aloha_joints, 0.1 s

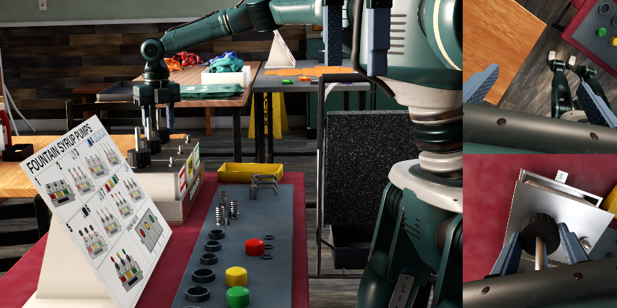R joints 90 75 -113 52 104 -72 54, 397 -665 145, 0 0 -100, -98 -18 0, 50. L joints -4 113 26 120 121 -96 38, 321 340 410, 0 0 -100, 0 -100 0, 110. Torso joints 479. Base. Camera 679 1116 499, -25 -94 -23, -96 26 -3
[-0.065, 1.977, 0.456, 2.101, 2.114, -1.670, 0.666, 1.00, 1.568, 1.317, -1.966, 0.914, 1.820, -1.257, 0.943, 0.45, 0.479, 0.000, 0.000, 0.000]

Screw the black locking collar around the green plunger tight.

[-0.065, 1.976, 0.456, 2.100, 2.113, -1.670, 0.665, 1.00, 1.569, 1.318, -1.966, 0.919, 1.817, -1.257, 0.991, 0.40, 0.479, 0.000, 0.000, 0.000]
